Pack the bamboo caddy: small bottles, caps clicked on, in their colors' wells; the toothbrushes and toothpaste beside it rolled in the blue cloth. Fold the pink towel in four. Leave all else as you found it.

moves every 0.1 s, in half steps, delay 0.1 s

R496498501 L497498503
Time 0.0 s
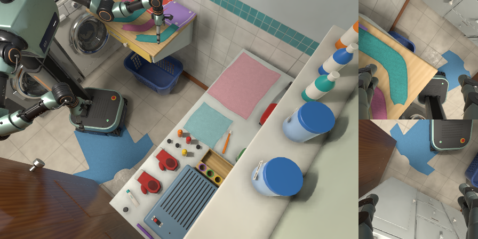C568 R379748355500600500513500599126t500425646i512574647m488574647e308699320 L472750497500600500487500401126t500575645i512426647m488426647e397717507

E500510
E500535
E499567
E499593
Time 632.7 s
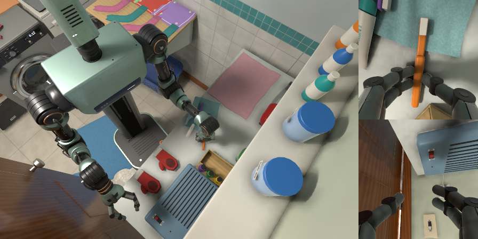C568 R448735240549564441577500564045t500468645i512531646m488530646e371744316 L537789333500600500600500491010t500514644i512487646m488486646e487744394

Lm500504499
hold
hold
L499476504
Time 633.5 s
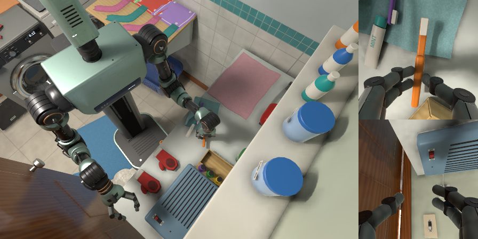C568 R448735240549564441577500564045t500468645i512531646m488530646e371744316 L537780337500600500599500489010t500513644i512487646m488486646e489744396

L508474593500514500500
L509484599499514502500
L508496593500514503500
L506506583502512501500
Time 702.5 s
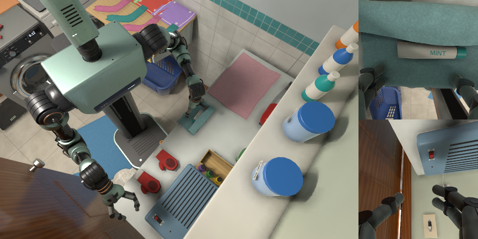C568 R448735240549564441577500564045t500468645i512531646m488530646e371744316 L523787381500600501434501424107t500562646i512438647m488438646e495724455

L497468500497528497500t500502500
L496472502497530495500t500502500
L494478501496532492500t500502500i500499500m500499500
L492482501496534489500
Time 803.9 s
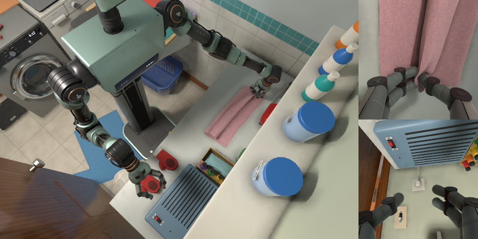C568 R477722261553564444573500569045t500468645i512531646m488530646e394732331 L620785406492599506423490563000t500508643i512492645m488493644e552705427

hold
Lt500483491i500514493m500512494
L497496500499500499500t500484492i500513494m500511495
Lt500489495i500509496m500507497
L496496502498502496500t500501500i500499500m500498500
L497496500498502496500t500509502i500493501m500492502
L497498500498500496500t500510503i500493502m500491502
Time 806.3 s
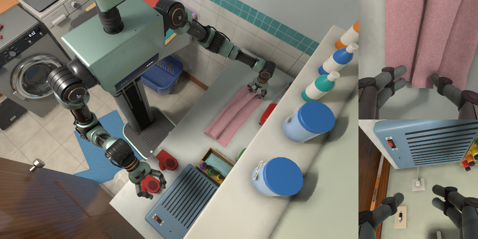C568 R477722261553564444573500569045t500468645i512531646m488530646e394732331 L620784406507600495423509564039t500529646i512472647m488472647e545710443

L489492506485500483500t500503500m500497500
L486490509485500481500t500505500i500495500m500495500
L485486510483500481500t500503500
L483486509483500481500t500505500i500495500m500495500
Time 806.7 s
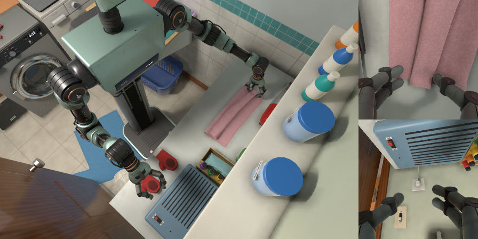C568 R477722261553564445572500569045t500468645i512531646m488530646e394732331 L618783407519597485425525562048t500534646i512468647m488468647e540709456

L483488509485500483500t500503500
L485490507490500488500t500503500m500496500
L489492506491500492500t500502500
L493496502
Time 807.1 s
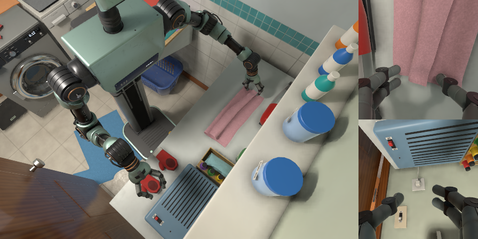C568 R477722261553564444572500569045t500468645i512531646m488530646e395732331 L616780409531592475429540558057t500538646i512463647m488463647e536704469

hold
hold
hold
hold
L499500499
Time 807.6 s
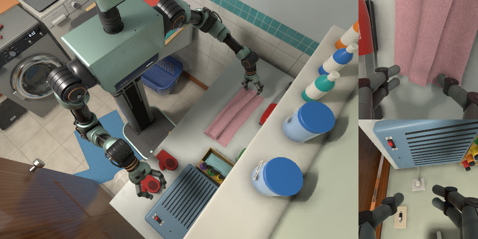C568 R477722261553564444573500569045t500468645i512531646m488530646e395732331 L615780409532591473430542558059t500539646i512463647m488462647e536703471

L497504494
L497506492501500499500
L500506492
L500504492
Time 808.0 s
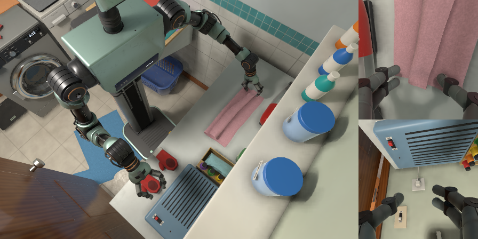C568 R477722261553564444573500569045t500468645i512531646m488530646e395732331 L615782408533591473430542558059t500539646i512463647m488462647e535704469

L500502492
L501500493
L503500491
L503498489
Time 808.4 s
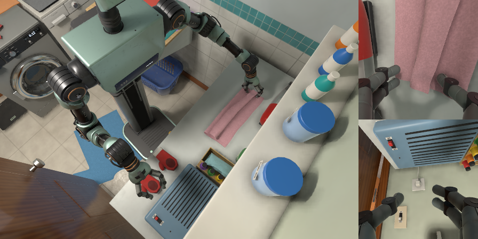C568 R477722261553564444573500569045t500468645i512531646m488530646e395732331 L616783406532591473430542558059t500539646i512463647m488462647e535707467

L503498489
L504498490
L504498490
L503498491
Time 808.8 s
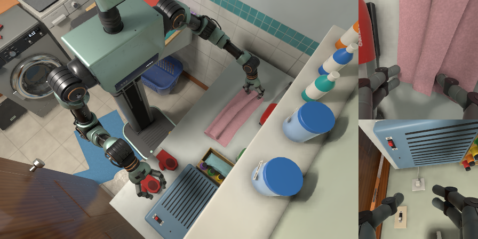C568 R477722261553564444573500569045t500468645i512531646m488530646e395732331 L617783404533591473430542558059t500539646i512463647m488462647e535709464

L503498491
L503496489
L503496489
L503498491
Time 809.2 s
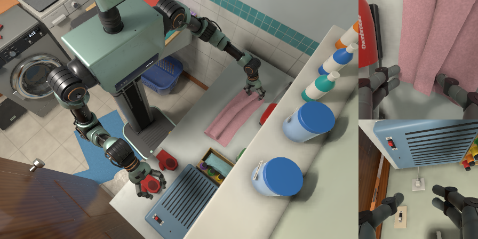C568 R477722261553564444573500569045t500468645i512531646m488530646e395732331 L618783401533591473430542558059t500539646i512463647m488462647e535710461

L503498491499500499500
L501496490
L501494490500500497500
L500494489
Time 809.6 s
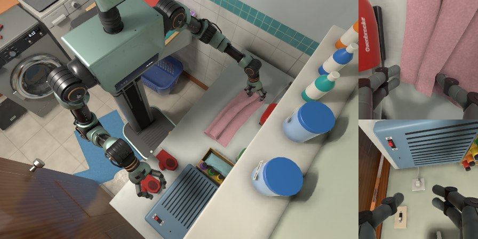C568 R477722261553564444573500569045t500468645i512531646m488530646e395732331 L619783399533590473430543558059t500539646i512463647m488462647e536711459

L501496487499500499500
L503496489
L501494490499500499500
L498494490
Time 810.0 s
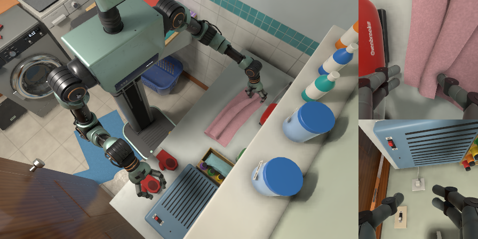C568 R477722261553564444573500569045t500468645i512531646m488530646e395732331 L620782397534590472431544557059t500539646i512463647m488462647e536712457

L500494489499500499500
L501494490497500497500
L501494490
L500496489
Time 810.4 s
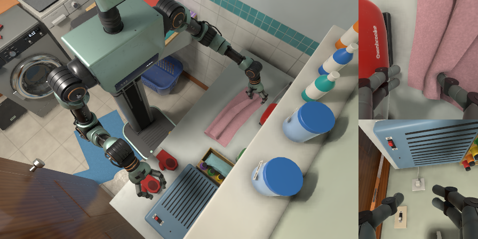C568 R477722261553564444573500569045t500468645i512531646m488530646e395732331 L620781395535589471431545557059t500539646i512463647m488462647e536713456

L500496489500500497500
L498496490
L498496490499500499500
L500496489
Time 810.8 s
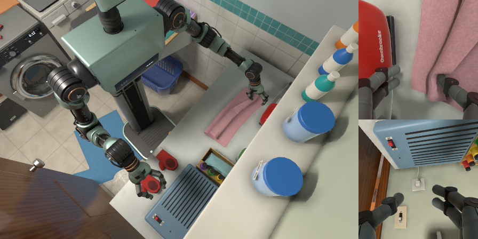C568 R477722261553564444573500569045t500468645i512531646m488530646e395732331 L621781392536589471432546557059t500539646i512463647m488462647e536714454

L500496489499500499500
L500494489
L498494490499500499500
L498496490
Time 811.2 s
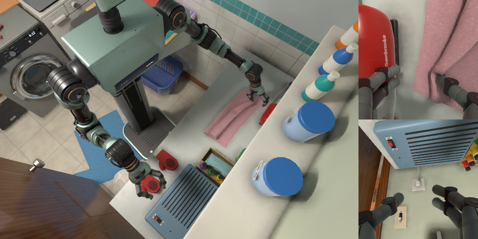C568 R477722261553564444573500569045t500468645i512531646m488530646e395732331 L621781390536588470432547556059t500539646i512463647m488462647e536714452

L498496490500500497500
L500496489500500497500
L500496489497500497500
L498496490
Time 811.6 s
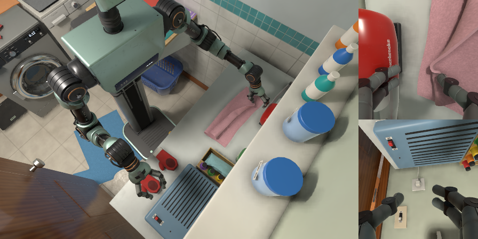C568 R477722261553564444573500569045t500468645i512531646m488530646e395732331 L622780387538587469433549556059t500539646i512463647m488462647e535715451

L498496490
L498496490499500499500
L498496490
hold
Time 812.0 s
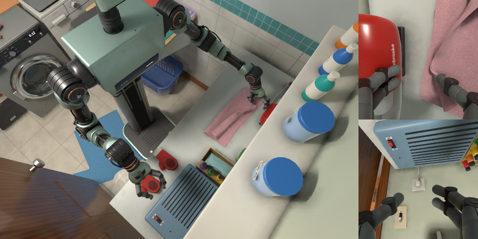C568 R477722261553564444573500569045t500468645i512531646m488530646e395732331 L622780385539587468433550555059t500539646i512463647m488462647e535716449

hold
hold
hold
hold
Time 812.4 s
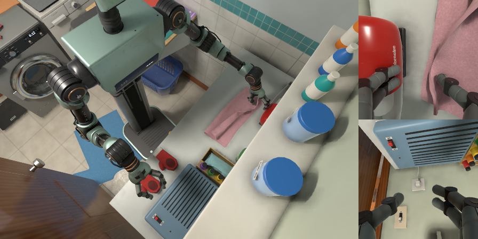C568 R477722261553564444573500569045t500468645i512531646m488530646e395732331 L622780384539587468433550555059t500539646i512463647m488462647e535716449

hold
hold
hold
hold
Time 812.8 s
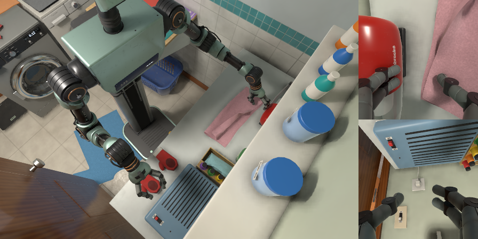C568 R477722261553564444573500569045t500468645i512531646m488530646e395732331 L622780384539587468433550555059t500539646i512463647m488462647e535716449

hold
hold
hold
hold
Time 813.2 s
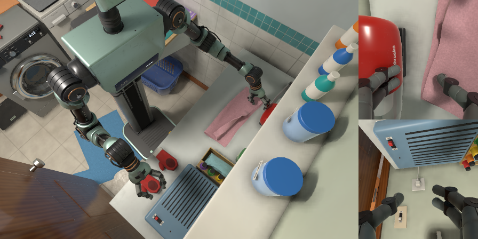C568 R477722261553564444573500569045t500468645i512531646m488530646e395732331 L622780384539587468433550555059t500539646i512463647m488462647e535716449

hold
hold
hold
hold
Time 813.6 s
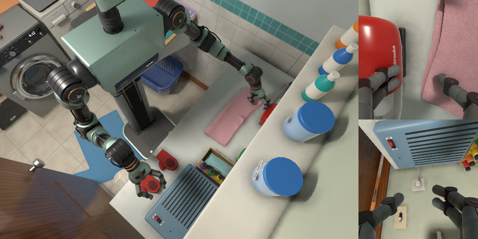C568 R477722261553564444573500569045t500468645i512531646m488530646e395732331 L622780384539587468433550555059t500539646i512463647m488462647e535716449

hold
L484492496506506500500t500499500m500501500
L469484490510514501500i500501500
L454478481514520502500t500496499i500504499m500503499
L447476477518524504500t500498500i500502500m500502500
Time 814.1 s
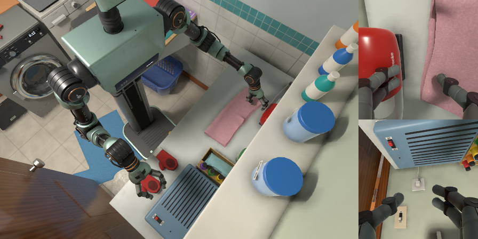C568 R477722261553564444573500569045t500468645i512531646m488530646e395732331 L617778383536588470437547562058t500538646i512463647m488462647e534717449

L446482476518526504500t500495499i500504499m500504499
L447488472518528504500t500499500i500499500m500501500
L448492470517530505500i500499500
L451494470516532504500i500499500
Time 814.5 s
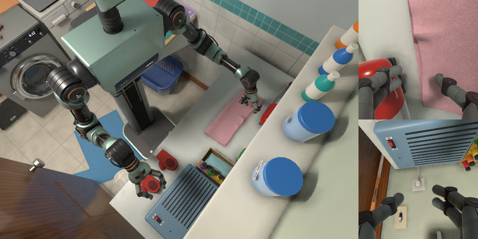C568 R477722261553564444573500569045t500468645i512531646m488530646e395732331 L606775377528593476450535579052t500535645i512466646m488465646e532719446

L453498472514532502500
L451498470513532501500
L451498470513534504500i500501500m500501500
L454498470513532504500m500501500
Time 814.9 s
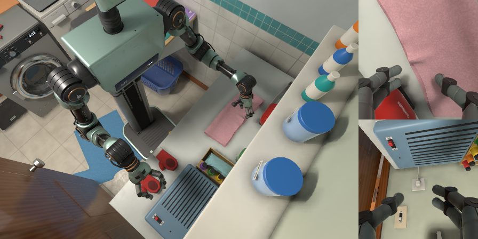C568 R477722261553564444573500569045t500468645i512531646m488530646e395732331 L596775371521596480471526592053t500535645i512465647m488465646e528723440

L455500469514532502500t500496500i500503500m500503500
L455500469514532502500t500499500i500501500m500502500
L457500467514532502500t500496500i500503500m500503500
L457498467514532502500t500499500i500501500m500501500
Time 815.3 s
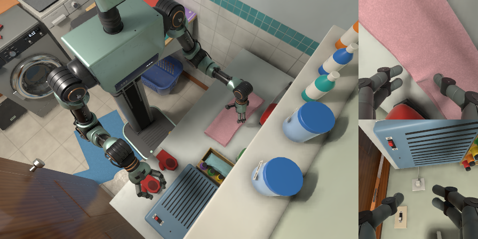C568 R477722260553564444573500569045t500468645i512531646m488530646e395732331 L586775364515598486494515599049t500533645i512467647m488467646e523727431

L457500467514532502500t500501500
L455502466514532502500t500501500
L457500464513532501500
L455500463511532503500t500499500i500501500
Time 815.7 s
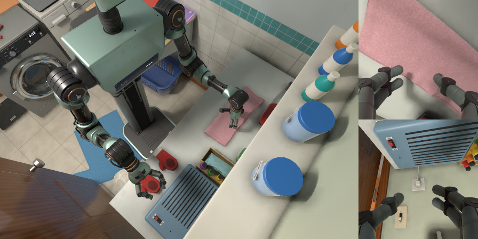C568 R477722260553564444573500569045t500468645i512531646m488530646e395732331 L577776357511599493517505598048t500533645i512468647m488468646e517729419

L454504462513532504500m500501500
L454508459511534505500
L454512459510534504500t500496500i500503500m500503500
L454516459509532503500t500499500i500501500m500501500
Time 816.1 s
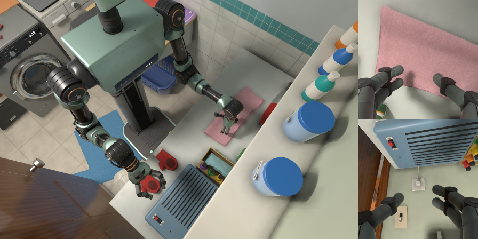C568 R477722260553564444573500569045t500468645i512531646m488530646e395732331 L567778348507600499541498591047t500533645i512468647m488468646e510729407

L458518460509530503500t500496500i500503500m500503500
L462518464507526504500t500501500i500499500m500500501
L472514474504520504500m500499500
L480508484501514501500i500499500m500499500
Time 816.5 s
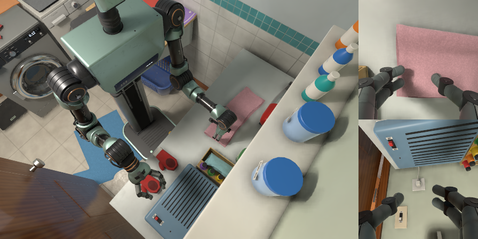C568 R476722260553564445573500569045t500468645i512531646m488530646e395732331 L559782340504600504560494580043t500530645i512470647m488470647e504727398

L490504493
L494500500500502500500
L500498503
hold
hold
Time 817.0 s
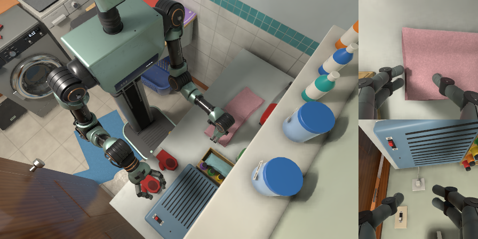C568 R476722260553564445573500569045t500468645i512531646m488530646e394732331 L557783338504600505564493577045t500531645i512469647m488469647e502727395

hold
hold
L500500503
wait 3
L499500501
L499504501
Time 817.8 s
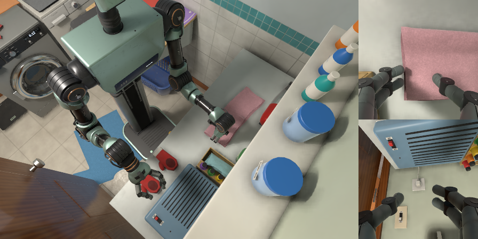C568 R477722260553564445573500569045t500468645i512531646m488530646e394732331 L557783338504600505563493577045t500531645i512469647m488469647e502727396

L499508501
L497510503
L497510503
L499510501
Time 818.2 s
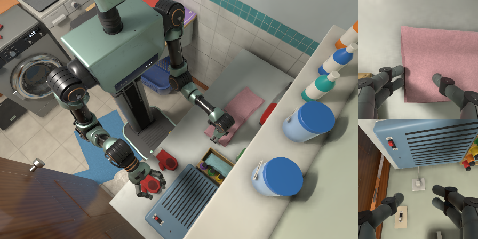C568 R477722260553564445573500569045t500468645i512531646m488530646e394732331 L557785338504600505563493577045t500531645i512469647m488469647e502727396

L499510501
L499510501
L500508503
L500506503
